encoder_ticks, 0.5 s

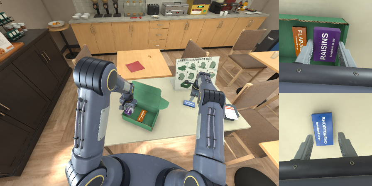R joints 5 73 -29 32 8 72 88, 673 -338 84, 0 0 -100, 97 -22 0, 50. L joints -33 45 -33 105 4 39 -12, 454 146 124, -1 1 -100, 30 96 0, 47. Torso joints 569. Base. Camera 52 11 781, 65 10 -75, 15 -99 0
2103,2879,1722,2414,2144,2868,3048,50,1667,2554,1672,3239,2090,2493,1910,47,569,0,0,2048

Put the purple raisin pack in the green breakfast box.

2103,2878,1722,2415,2144,2868,3047,50,1673,2630,1696,3120,2113,2539,1950,45,569,0,0,2048
